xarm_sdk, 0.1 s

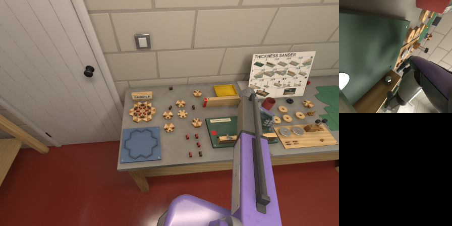R 646 -165 58, -87 -30 -39, 42 -86 -28, 34, tips 16 11 113, 15 83 113, 7 36 87, -9 31 78, -18 32 70. Base. Camera 27 196 831, 57 20 -80, 33 -94 0
arm.set_servo_cartesian([645.7, -164.9, 58.5, -144.2, 61.6, 58.3])
arm.set_gripper_position(312)
arm.move_thumb(15.7, 10.7, 113.3)
arm.move_index(15.3, 83.5, 113.2)
arm.move_middle(6.5, 36.4, 87.1)
arm.move_ring(-9.0, 31.0, 78.1)
arm.move_little(-18.3, 31.8, 69.9)
base.move(0.0, 0.0, 0.0)

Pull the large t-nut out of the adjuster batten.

arm.set_servo_cartesian([638.6, -167.5, 48.0, -122.4, 65.9, 80.0])
arm.set_gripper_position(198)
arm.move_thumb(16.7, 19.7, 105.3)
arm.move_index(17.3, 73.5, 105.1)
arm.move_middle(6.5, 36.4, 87.2)
arm.move_ring(-9.1, 30.8, 77.4)
arm.move_little(-18.0, 32.1, 70.6)
base.move(-0.2, 0.0, 0.0)
